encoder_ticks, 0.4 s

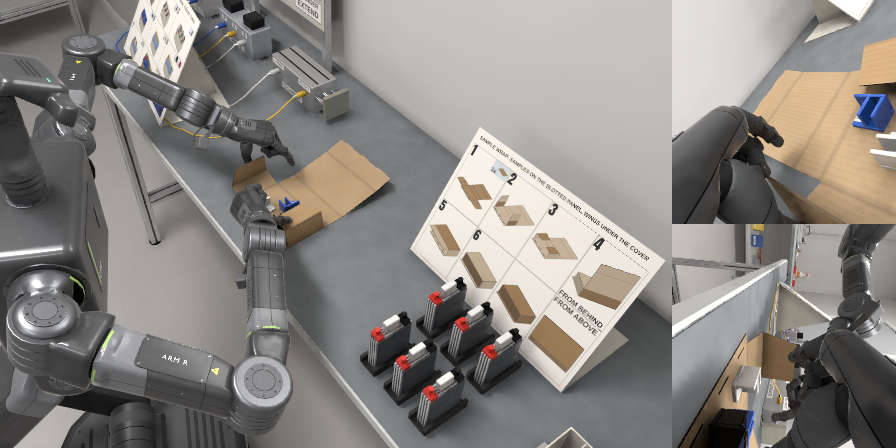R joints 75 25 -86 109 91 -20 -78, 397 156 62, 53 66 -53, -68 70 19, 71, tips 13 -12 123, 15 106 124, 6 44 74, -10 40 66, -22 39 59. L joints 42 87 -49 131 42 -40 50, 437 306 45, 30 -7 -95, -92 23 -31, 56, tips 14 3 124, 15 -94 126, 6 -43 74, -10 -40 66, -21 -40 59. Torso joints 272. Base. Camera 324 -851 1055, 15 67 -72, 97 -23 0
2901,2331,1069,3284,3078,1817,1156,71,13,-12,123,15,106,124,6,44,74,-10,40,66,-22,39,59,2528,3041,1491,3543,2527,1592,2620,56,14,3,124,15,-94,126,6,-43,74,-10,-40,66,-21,-40,59,272,0,0,2048

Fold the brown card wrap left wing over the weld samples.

2887,2334,1070,3281,3096,1820,1146,75,29,-15,122,16,105,124,6,44,74,-10,40,66,-21,39,59,2560,2986,1512,3552,2535,1506,2619,42,17,-2,125,15,-94,126,6,-43,74,-10,-40,66,-21,-40,59,271,0,0,2048
